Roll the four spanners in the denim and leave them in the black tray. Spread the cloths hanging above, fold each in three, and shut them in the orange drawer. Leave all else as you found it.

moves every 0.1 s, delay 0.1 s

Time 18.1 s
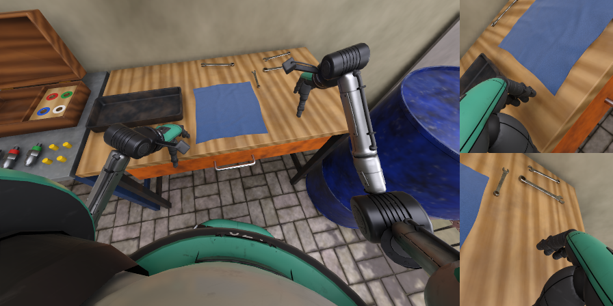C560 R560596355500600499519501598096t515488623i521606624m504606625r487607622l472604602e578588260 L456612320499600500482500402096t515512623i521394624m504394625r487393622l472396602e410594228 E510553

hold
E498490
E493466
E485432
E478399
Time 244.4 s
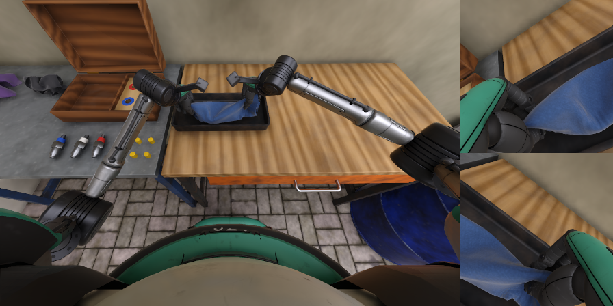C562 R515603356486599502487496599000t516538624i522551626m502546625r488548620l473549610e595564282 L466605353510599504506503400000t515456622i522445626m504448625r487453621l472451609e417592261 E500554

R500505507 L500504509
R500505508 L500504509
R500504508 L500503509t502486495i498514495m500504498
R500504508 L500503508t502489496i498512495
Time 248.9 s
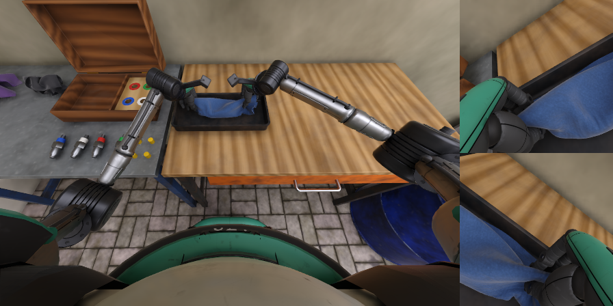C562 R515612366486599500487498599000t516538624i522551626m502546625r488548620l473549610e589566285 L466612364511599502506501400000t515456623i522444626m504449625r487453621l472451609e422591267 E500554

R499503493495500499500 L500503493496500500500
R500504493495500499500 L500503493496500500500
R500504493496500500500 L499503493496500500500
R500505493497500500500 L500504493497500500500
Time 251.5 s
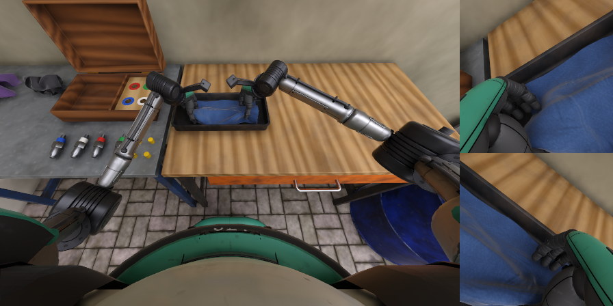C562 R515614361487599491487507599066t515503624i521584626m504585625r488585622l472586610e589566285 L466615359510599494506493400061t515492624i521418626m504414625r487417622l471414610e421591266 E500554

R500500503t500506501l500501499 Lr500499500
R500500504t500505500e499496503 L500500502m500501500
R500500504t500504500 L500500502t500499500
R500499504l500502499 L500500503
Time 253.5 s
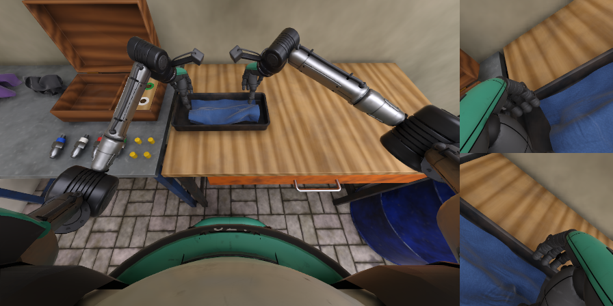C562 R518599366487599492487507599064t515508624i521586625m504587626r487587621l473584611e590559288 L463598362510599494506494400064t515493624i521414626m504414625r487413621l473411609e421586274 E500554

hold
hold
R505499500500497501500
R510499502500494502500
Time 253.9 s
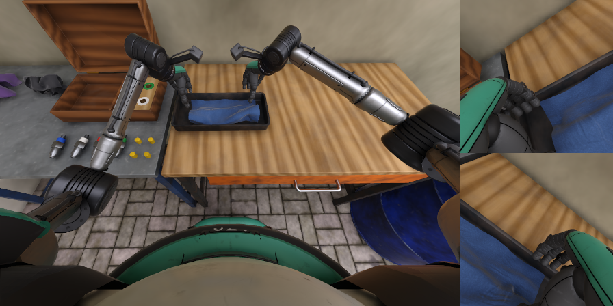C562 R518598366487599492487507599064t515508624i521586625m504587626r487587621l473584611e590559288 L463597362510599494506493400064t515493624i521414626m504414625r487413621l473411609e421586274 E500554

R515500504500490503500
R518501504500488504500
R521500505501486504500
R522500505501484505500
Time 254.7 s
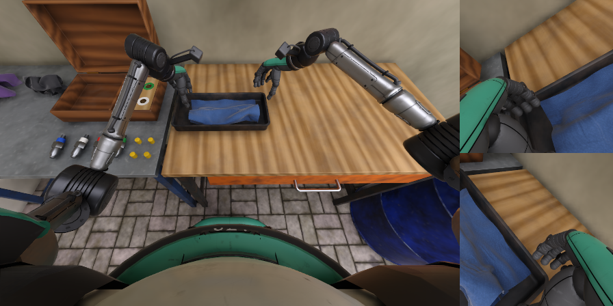C562 R533598369480597487450501586064t515508624i521586625m504587626r487587621l473584611e598558283 L463597362510599494506493400064t515493624i521414626m504414625r487413621l473411609e421586274 E500554

R516501503506485503500
R516501503508485501500e504499497
R514502503509485501500
R513503503509486501500
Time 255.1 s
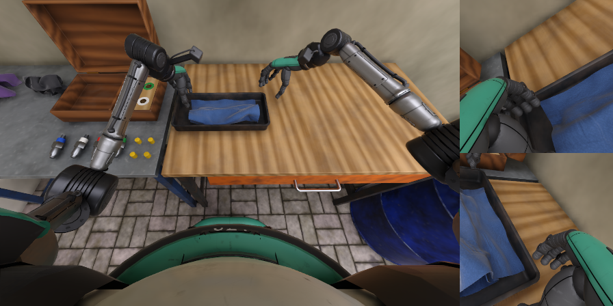C562 R539598371479597491432492573064t515508624i521586625m504587626r487587621l473584611e599559282 L463597362510599494506493400064t515493624i521414626m504414625r487413621l473411609e421586274 E500554

R512505502509486501500
R512506502509485501500
R512506502509485501500
R511507501509485500500
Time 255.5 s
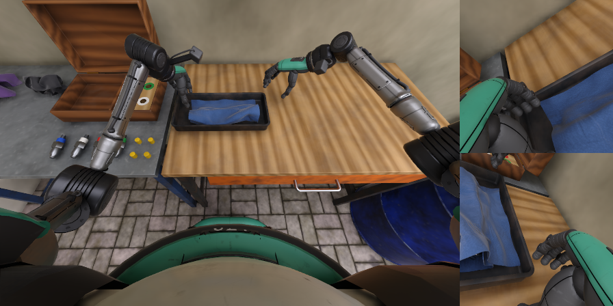C562 R544600372478597500419482555064t515508624i521586625m504587626r487587621l473584611e598560281 L463597362510599494506493400064t515493624i521414626m504414625r487413621l473411609e421586274 E500554

R509506501508487500500
R507506501507488501500
R505505501506490501500
R504504500504492500500
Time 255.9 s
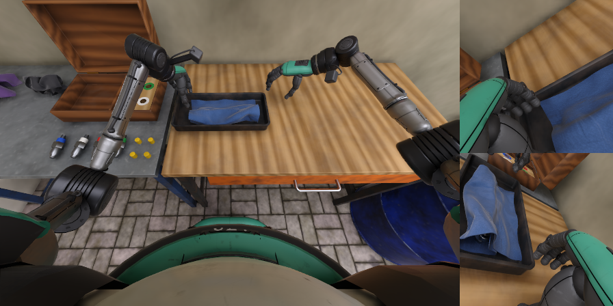C562 R548603373476597507410475536064t515508624i521586625m504587626r487587621l473584611e596562282 L463597362510599494506493400064t515493624i521414626m504414625r487413621l473411609e421586274 E500554

R502501500502496500500
hold
hold
hold
L499499500500503499500
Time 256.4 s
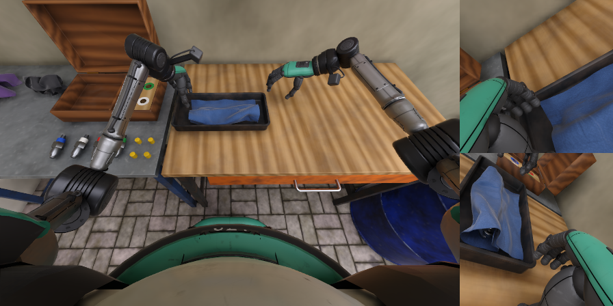C562 R549604373475597508409474531064t515508624i521586625m504587626r487587621l473584611e595562283 L463597362510599494506493400064t515493624i521414626m504414625r487413621l473411609e421586274 E500554

R500500500 L498498501501507499500
L496498501502510499500
L495498501503512498500
L494498501503515498500
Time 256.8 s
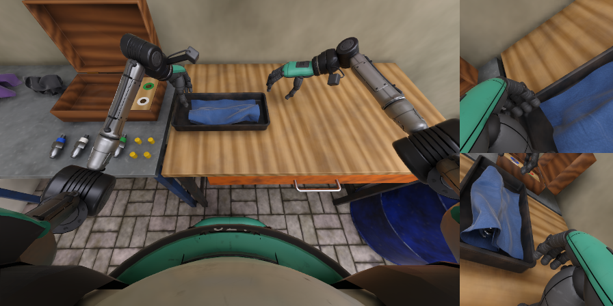C562 R549604373475597508409474531064t515508624i521586625m504587626r487587621l473584611e595562283 L462597362511599494497495400064t515493624i521414626m504414625r487413621l473411609e419585273 E500554

L495498501503516498500
L494498502504517498500
L494498502504517498500
L494498502504517498500
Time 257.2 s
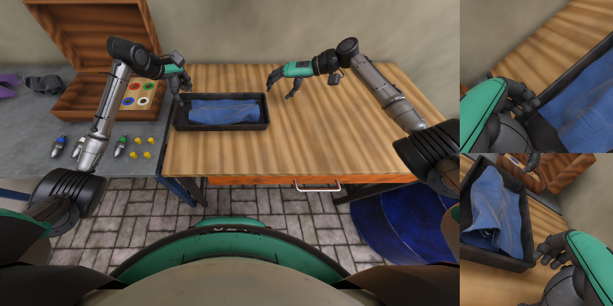C562 R549604373475597508409474531064t515508624i521586625m504587626r487587621l473584611e595562283 L460596363513599496475500403064t515493624i521414626m504414625r487413621l473411609e415584272 E500554

L494498502503516497500
L494499502503517497500
L494499502504517498500
L494500502505516498500
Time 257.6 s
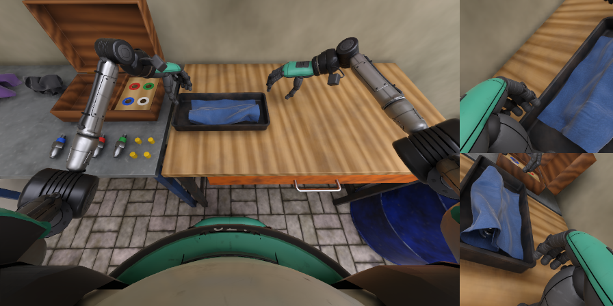C562 R549604373475597508409474531064t515508624i521586625m504587626r487587621l473584611e595562283 L458596364515599498452505413064t515493624i521414626m504414625r487413621l473411609e412583272 E500554

L494500501506516497500
L493500501507516497500
L493501501507515497500
L494501501507515497500
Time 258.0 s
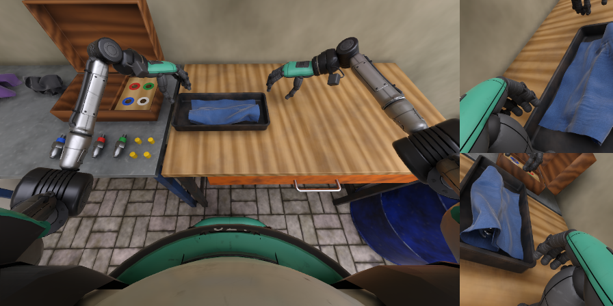C562 R549604373475597508409474531064t515508624i521586625m504587626r487587621l473584611e595562283 L455595365518598502433514427064t515493624i521414626m504414625r487413621l473411609e410582272 E500554

L494501502507516497500
L494501502506516498500
L494502501506516498500
L495501501506515497500
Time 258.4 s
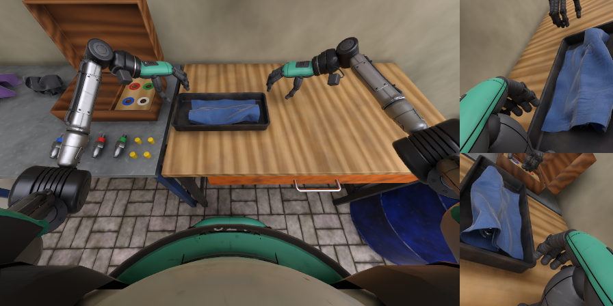C562 R549604373475597508409474531064t515508624i521586625m504587626r487587621l473584611e595562283 L453596366523597507419523446064t515493624i521414626m504414625r487413621l473411609e410580273 E500554

L495501501506513497500
L496501502505510498500
L497501501503508499500
hold
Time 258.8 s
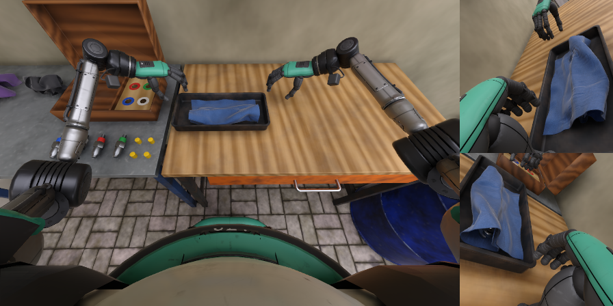C562 R549604373475597508409474531064t515508624i521586625m504587626r487587621l473584611e595562283 L451597366529595510412530465064t515493624i521414626m504414625r487413621l473411609e411579276 E500554

hold
hold
Rt500499500i500501500l500501500
Rt500495500i500506501m500503500r500493499
Rt500488500i501513500m501510500r501473490l502484499
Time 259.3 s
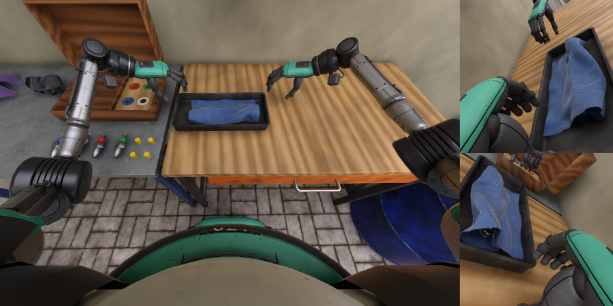C562 R549604373475597508409474531065t515507624i521587625m504587626r487586621l473584611e595562283 L451597367529595510410531468064t515493624i521414626m504414625r487413621l473411609e411578277 E500554

Rt501484499i502513500m502515500r502456466l505460485
Rt501486498i502512498m502515499r502465451l505458463
Rm501510499r502485459l503477453
Rm501505500r501498480l501495470
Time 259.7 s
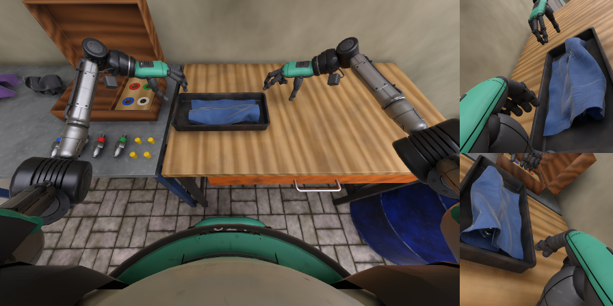C562 R549604373475597508409474531096t515490623i523603625m506604625r489540578l479539583e595562283 L451597367529595510410531468064t515493624i521414626m504414625r487413621l473411609e411578277 E500554

Rr500500495l500501489
Rt500499500r500500498l501500498
Rr500500499l501500498
hold
Rl500500498
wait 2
Rl500501499
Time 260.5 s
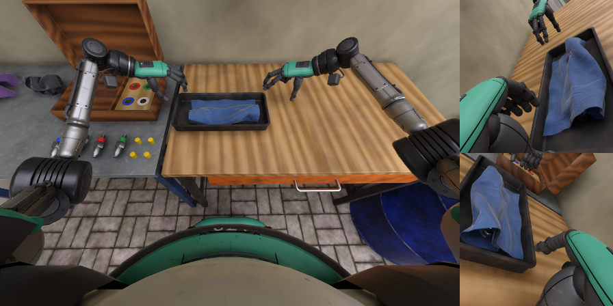C562 R549604373475597508409474531096t515488623i523601626m506607625r490540566l479539560e595562283 L451597367529595510410531468064t515493624i521414626m504414625r487413621l473411609e411578277 E500554

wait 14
R498498498500502499500t500510502i500498500m500495500 L501500499500498501500t500505500i500495500m500495500r500495500l500496498
R496496497499505499500i500493500m500489500 L502499499499495501500t500507500i500493500m500493500r500493500l500494498
R494493496499508499500t500508501m500489500 L503498498499492502500
R493492495499510498500t500504500i501502499m500496500 L504498497499491502500
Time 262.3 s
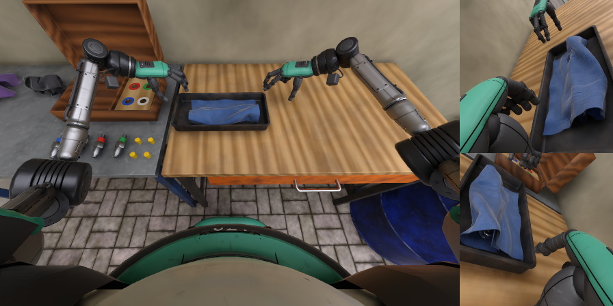C562 R548603372477597508409475534089t515495624i523597627m506601626r490540566l479539560e596562282 L451597366528595510411530465072t515497624i521409626m504410625r487409621l473407608e411579276 E500554

R492492493499512498500i501500499m500498500 L506499497498489503500
R490492493498513498500t500505501i500499500m500497500l500500499 L506498497497487503500
R489492493498514498500t500501500i500501500m500498500l500500499 L506498497497487503500
R489492493498514498500t500501500i500501500e512492493 L506498497498487503500
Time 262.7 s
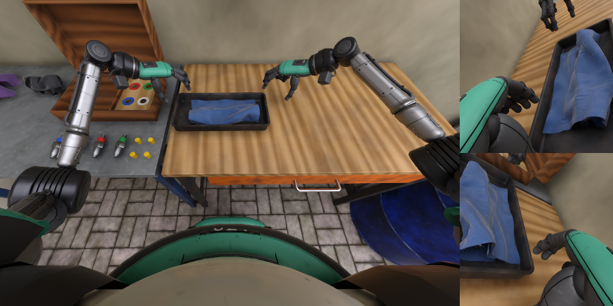C562 R545600370481598510416479549080t515500625i524595626m506595625r490540566l479539560e601562278 L453596365523597511417525450078t515500624i521407626m504407625r487406621l473405607e409581272 E500554

R490493493498513498500t500506500i500497500m500498500r500500499l500500499 L507499497498487503500
R491493494498513498500t500499500i500498500m500501500r500501500l500500501 L507499497498487503500
R490494493498514498500m500501500r500500501 L507499497498487503500
R490495493498514498500r500500501 L506499497497488503500
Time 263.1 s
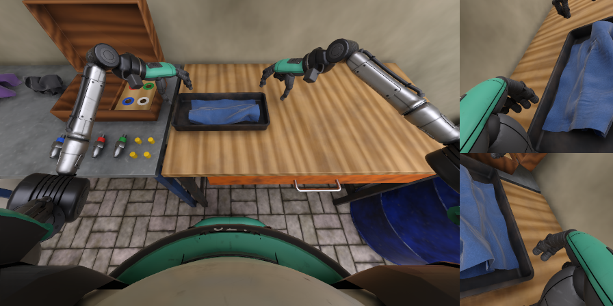C562 R540597367487599510426483566075t515503625i524594626m506593626r490540565l478539559e605559275 L455596364516598512427520435078t515500624i521407626m504407625r487406621l473405607e409583269 E500554

R490496493498513498500 L507499497497488503500
R491497494497513497500 L507500497498487504500
R491498494497514497500 L507500497498487504500
R490499494498514498500 L506500497497487503500
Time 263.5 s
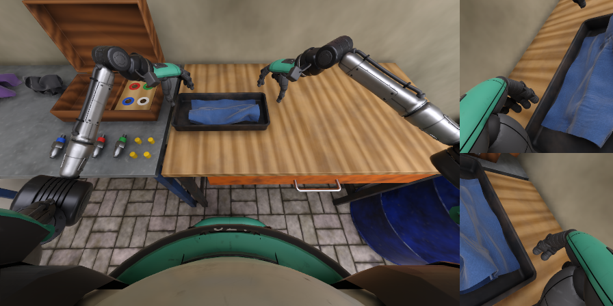C562 R537596365492599509440488579079t515500625i524594626m506594626r490540566l478539560e606558275 L458596363509599511440514422078t515500624i521407626m504407625r487406621l473405607e410584268 E500554

R490499494498514499500 L506499498497487502500
R491500494498514499500 L506500497497487502500
R491500494498513499500 L507501497498487501500
R491501494497513499500 L506502497498486501500
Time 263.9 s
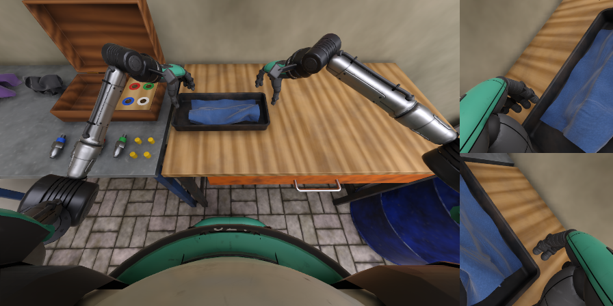C562 R533596362496600507458492590079t515500625i524594626m506594626r490540566l478539560e604560277 L460596362504600508455509411078t515500624i521407626m504407625r487406621l473405607e412585269 E500554

R491502494497514499500 L507503497497486501500
R492503495498514499500 L507503497497486501500
R492504495498513499500 L506503497497487501500
R492504495498513500500 L506504497497487501500
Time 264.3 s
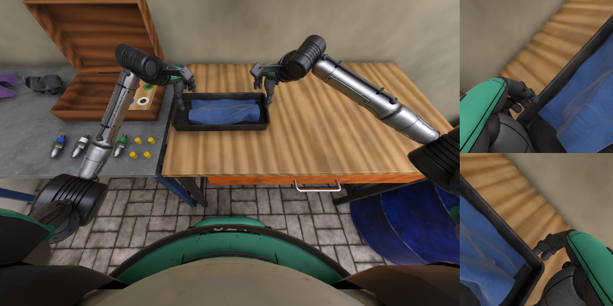C562 R530596360499600504477496597079t515500625i524594626m506594626r490540566l478539560e600562279 L463597361502600505475505403078t515500624i521407626m504407625r487406621l473405607e416587269 E500554

R492504495498513500500 L506504497498487501500
R493505495498511499500e490501507 L506504497498489501500
R495504496498509499500 L504503498498491501500
R497503498499507499500 L503502499498493501500
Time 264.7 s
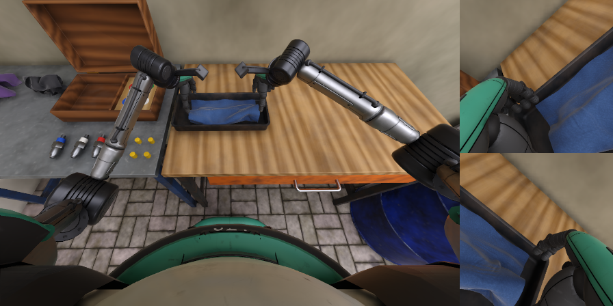C562 R527598358499600501495499600079t515500625i524594626m506594626r490540566l478539560e596564282 L465599359500600502492502400078t515500624i521407626m504407625r487406621l473405607e421588270 E500554

R498502499499504500500 L502501499
L501500499500499500500
hold
hold
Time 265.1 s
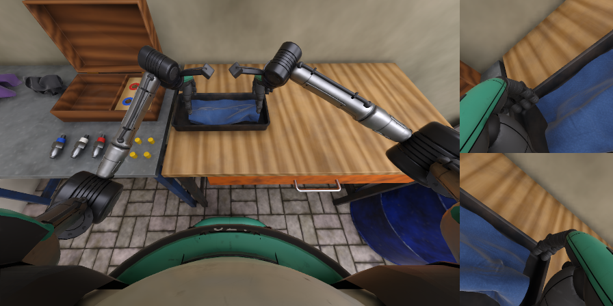C562 R526600357500600500501500600079t515500625i524594626m506594625r490540566l478539560e594564283 L466600359500600500499500400078t515500624i521407626m504407625r487406621l473405607e422589271 E500554

R500506500 L499506500
R499514500 L499512500
R499518500 L500516500
R500517500 L500515500
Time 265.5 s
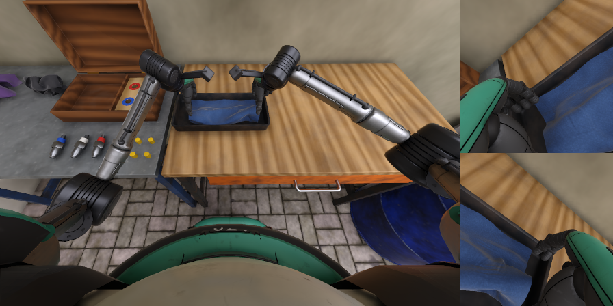C562 R526602357500600500501500600079t515500625i524594626m506594625r490540566l478539560e594565282 L466602359500600500499500400078t515500624i521407626m504407625r487406621l473405607e422589270 E500554

R500517500 L500515500
R500516500 L500514500
R499510500 L500509500
hold
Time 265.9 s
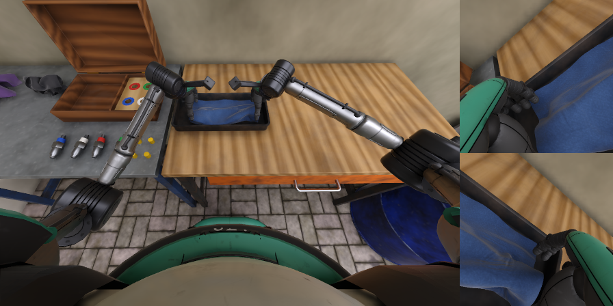C562 R526609358500600500501500600079t515500625i524594626m506594625r490540566l478539560e593567281 L466608359500600500499500400078t515500624i521407626m504407625r487406621l473405607e422591268 E500554

hold
hold
R500501500 L500501500
R500503500 L500504500
R500505499 L500506499
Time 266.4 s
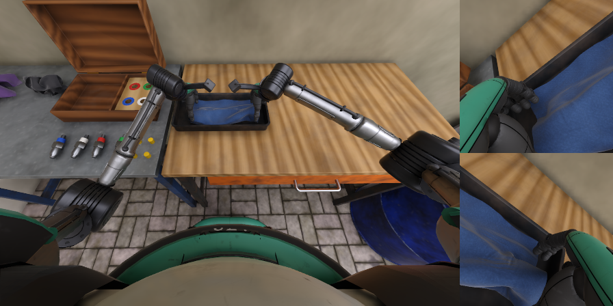C562 R525610358500600500501500600079t515500625i524594626m506594625r490540566l478539560e593568281 L466609359500600500499500400078t515500624i521407626m504407625r487406621l473405607e422591267 E500554

R500505499 L500506499
R501505500 L500505500
R501505500 L500505500
R500506500 L501505500
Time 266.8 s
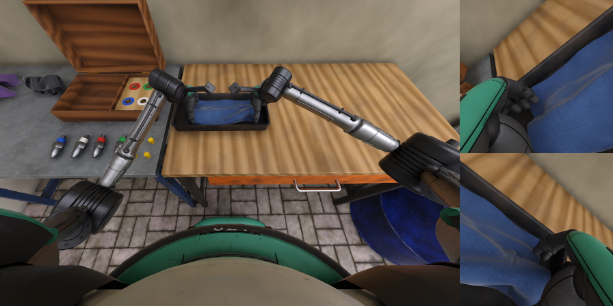C562 R526613358500600500501500600079t515500625i524594626m506594626r490540566l478539560e593569280 L466612359500600500499500400078t515500624i521407626m504407625r487406621l473405607e422591266 E500554

R500506500 L500506499
R500505500 L500505499
R500505500 L500505500
R500505500 L500505500
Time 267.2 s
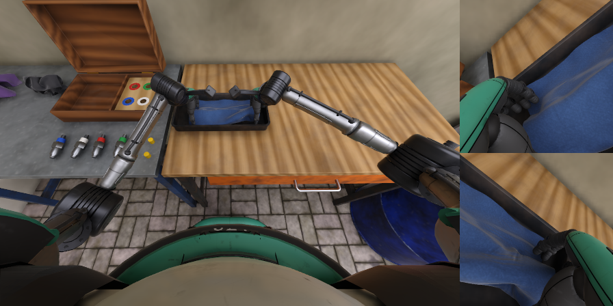C562 R526615358500600500501500600079t515500625i524594626m506594625r490540566l478539560e593569280 L466614359500600500499500400078t515500624i521407626m504407625r487406621l473405607e422592265 E500554

R500505500 L500505500
L500503499
hold
hold
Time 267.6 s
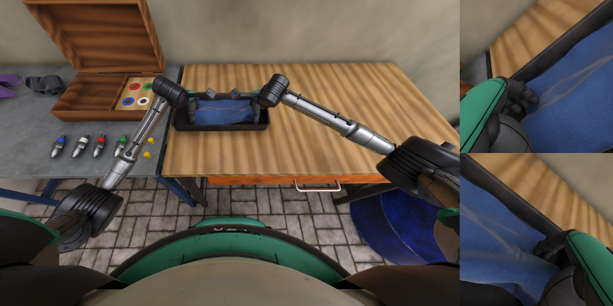C562 R526617358500600500501500600079t515500625i524594626m506594625r490540566l478539560e592570280 L466616359500600500499500400078t515500624i521407626m504407625r487406621l473405607e422592265 E500554

hold
Rt500501500i500499500m500497500 Lt500496500i500502500m500504500r500504500l500503501
Rt500507500i500493500m500491500 Lt500491500i500508500m500509500r500510500l500508502
Rt500510500i500490500m500488500 Lt500488500i500511500m500512500r500513500l500510502
Rt500510500i500491500m500488500 Lt500488500i500511500m500512500r500512500l500512501
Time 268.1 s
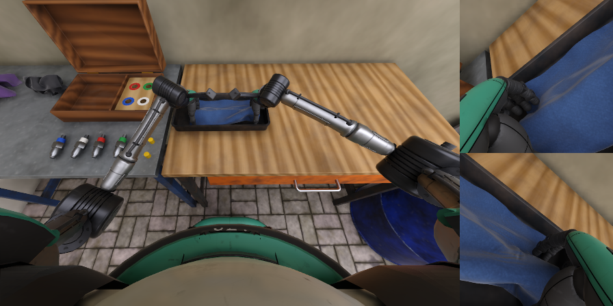C562 R526617358500600500501500600070t515504625i524590626m506588626r490540566l478539560e592570280 L466616359500600500499500400066t515494624i521413626m504414625r487413621l473411609e422592265 E500554

Rt500509500i500491500m500489500 Lt500489500i500511500m500510500r500505500l500505500
Rt500509500i500490500m500495500 Li500504500m500502500r500504500l500505500
Rt500498500i500499500 Lt501480496i500510498m500505499r500505500l500505500
Rt500513498i499494499m500491498r500500498l501500498 Lt503468491i500517496m500510498r500507500l500507500
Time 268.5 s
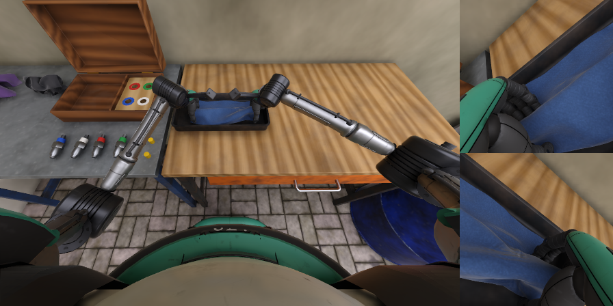C562 R526617358500600500501500600047t515515625i524578626m506577626r490540566l478539560e592570280 L466616359500600500499500400043t515481624i521424626m504423625r487422621l473421609e422592265 E500554

Rt501526494i499488498m499484496r500500497 Lt502475493r500507500l500507500
Rt502533490i499483496m499482494r500500497l501500497 Lt501492498i500507499m500507499r500508500l500508500
Rt502519494i499487497m500487497r500500497 Lt499505503i500501501m500504500r500508500l500508500
Rt500503500i500494499m500495500r500500497l501500497 Lt499508504i500499502m500502501r500507500l500506500
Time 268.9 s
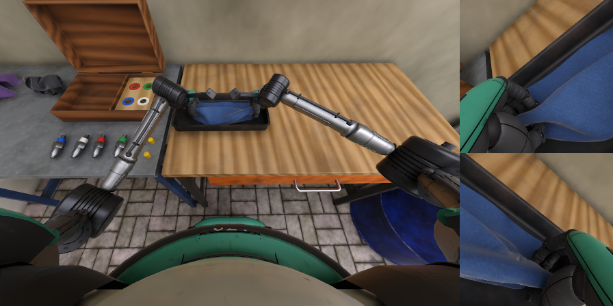C562 R526617358500600500501500600006t517541618i523565623m506560621r490540563l479539557e592570280 L466616359500600500499500400006t517457619i521438623m504434623r487432621l472431609e422592265 E500554

Rt499494504i500499501m500499503r500500497 Lt499508503r500505500l500504500
Rt499493503r500500497l500500498 Lt499506502m500501501r500504500l500503500
Rt499494503r500500497l500500498 Lt500505502l500503500
Ri501499501r500501498l500501498 Li500499500r500502500
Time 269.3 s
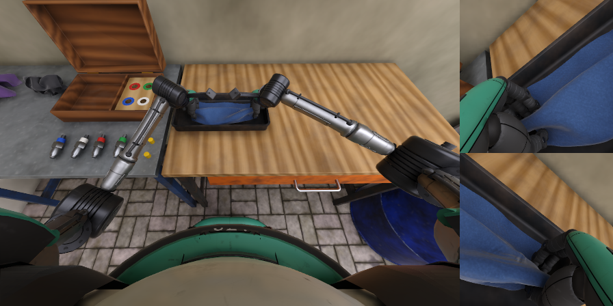C562 R526617358500600500501500600010t516536622i523564624m506558624r490540560l479539554e592570280 L466616359500600500499500400015t515466622i521437625m504436625r487439622l472437609e422592265 E500554

Rt500497501i501500501m501500501l500501499 Lt500503501m500501500l500502500
Rt500498501r499502501l500501501 Lr500501500
Rt500498501i500499500m500499501r499501502l500500502
Rt500501500i500498500m500498500r500500503l500500503 Lt500499500i500501500m500501500
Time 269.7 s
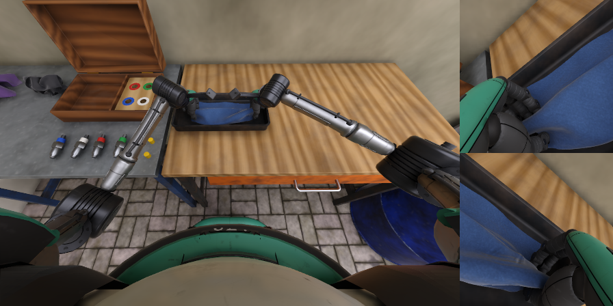C562 R526617358500600500501500600014t515532624i524564625m507558625r490541559l479540554e592570280 L466616359500600500499500400018t515469624i521436625m504437625r487441621l472439609e422592265 E500554

Rt501512496i499493498m499493497 Lt501488497i500506499m500503499
Rt503524491i498487496m499488495r500500499l501500500 Lt502477492i499512497m500506498
Rt503528487i498485494m499487493r500501497l500501498 Lt503472488i499516495m500508497r500501500l500501500
Li499514495m500508498r500502500l500502500
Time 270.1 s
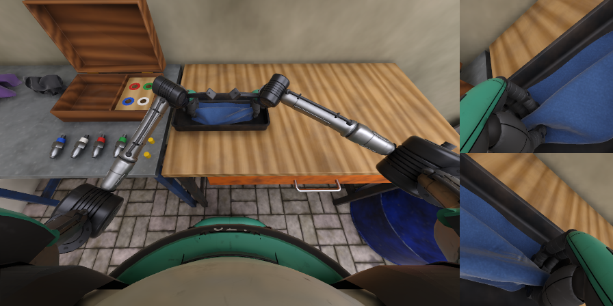C562 R526617358500600500501500600002t516539622i523558624m506554624r490541561l479540555e592570280 L466616359500600500499500400002t516457621i521441624m504440624r487441621l472439609e422592265 E500554

Rm500487493r500501497l500501498 Lr500503500l500503500
Ri498488496m500486493l500501498 Lt503480490i500515495m501508498r500503500
Rt502525488r500501498l500501498 Lt503479489i500516494l500502500
Rt501526488i498487496m495485493 Lm501508497r500502500l500502500
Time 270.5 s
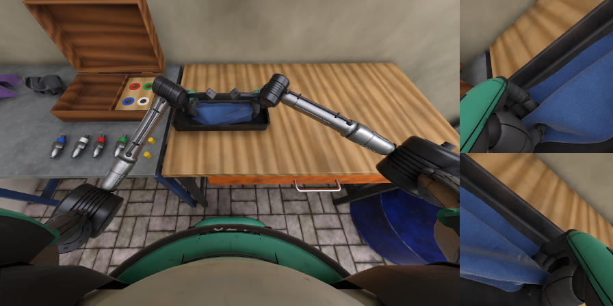C562 R526617358500600500501500600001t518539622i523557624m509554624r490542557l478542552e592570280 L466616359500600500499500400000t516457621i521441625m504442624r487444622l472442609e422592265 E500554

Ri498487495m495484492 Lt503478489i499517494m500508497r500502500l500502500
Rt501527487i497486495
R500500499t501528487m495483492 Lt503477489m500509497l501501500
R500497499m495483491l500500499 L500497500i498518493m501509496r500502500l501502500
R500494500t501529486i498486494 L500494500t503476488m501509496
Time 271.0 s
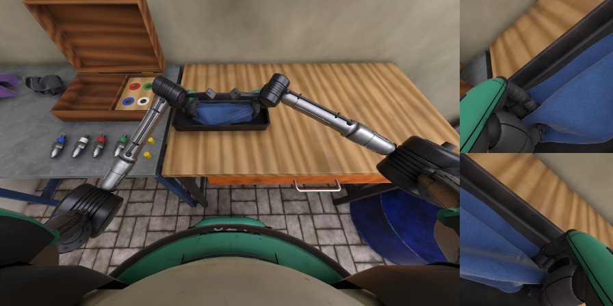C562 R526617358500600500501500600001t518538623i523555624m509553626r490543556l478542551e592570280 L466616359500600500499500400000t516457621i521441625m504444625r487446622l472444609e422592265 E500554

R500489500t502530486i498485494m496483490r499500499 L500489500m501509496r500502500l500502500
R500485500 L500484500
R500483500m497482490 L499482500t503476488i501519493
R500482499t502531485e503492504 L499482499i501520492m500510496
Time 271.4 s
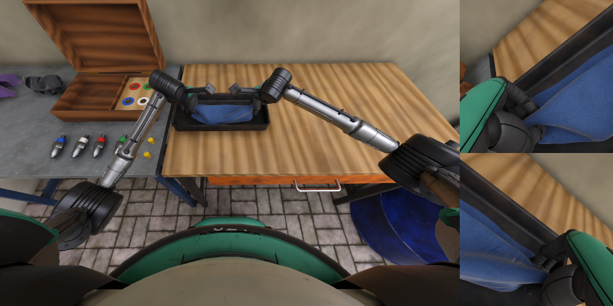C562 R526612357500600500501500600000t518539623i524555625m507553626r490543556l478542551e593569280 L466611359500600500499500400000t516456621i519441626m504444625r487449622l473447609e422591266 E500554

R501482497m498482490 L499483498t503475488
R501482496 L500483496r500501500l500501500
R501484494 L500483494t501476487m501508496
R500484493 L500483493t501475487i495521491r500502500l500502500
